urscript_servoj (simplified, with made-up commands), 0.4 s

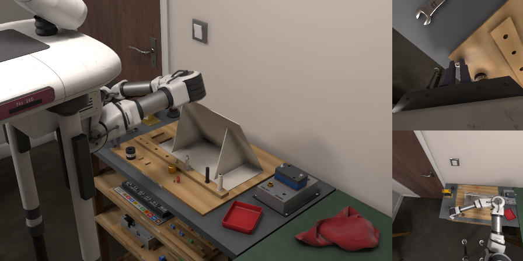R joints 15 97 -105 121 -92 73 50, 537 280 36, 0 0 -100, 82 -57 0, 11. Torso joints 668. Base. Camera -409 -1055 1018, 63 60 -50, 69 -72 0
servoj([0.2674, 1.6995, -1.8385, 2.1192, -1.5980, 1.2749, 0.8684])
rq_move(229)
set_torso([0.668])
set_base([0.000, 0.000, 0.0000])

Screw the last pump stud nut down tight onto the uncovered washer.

servoj([0.4780, 1.7576, -1.7508, 2.2583, -1.5384, 1.3113, 0.6140])
rq_move(254)
set_torso([0.669])
set_base([0.000, 0.000, 0.0003])
